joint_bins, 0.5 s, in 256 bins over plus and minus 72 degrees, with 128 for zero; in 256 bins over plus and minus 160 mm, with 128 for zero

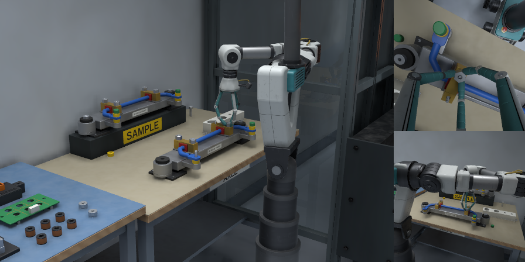R joints 27 88 -25 125 -92 91 142, 340 -357 933, 0 0 -100, 28 96 0, 18, tips 0 -15 198, 16 5 198, -9 11 198. Torso joints 345. Base. Camera -466 1726 1648, 40 -86 -32, -91 -42 0

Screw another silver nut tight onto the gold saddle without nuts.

128 128 128 128 128 128 128 40 128 133 126 121 129 124 130 122 125 128 128 128 128
